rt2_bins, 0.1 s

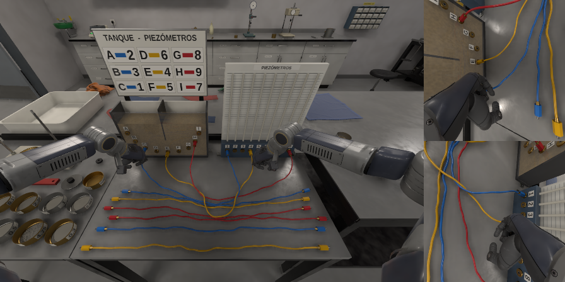R 564 -237 63, 0 -44 -90, 50 78 -38, 6, tips 17 32 107, 18 62 108, 6 43 74, -10 40 66, -21 39 60. L 567 337 79, 8 44 -89, -65 71 29, 6, tips 18 -32 106, 18 -62 108, 7 -44 74, -10 -40 66, -22 -39 60. Base. Head 0 41. Camera 119 1 621, 75 0 -66, 0 -100 0

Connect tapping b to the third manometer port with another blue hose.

0 120 110 125 124 117 109 238 128 128 128 128 128 128 128 128 128 128 128 128 128 128 128 119 130 123 130 120 148 239 128 128 128 128 128 128 128 128 128 128 128 128 128 128 128 128 128 128 128 128
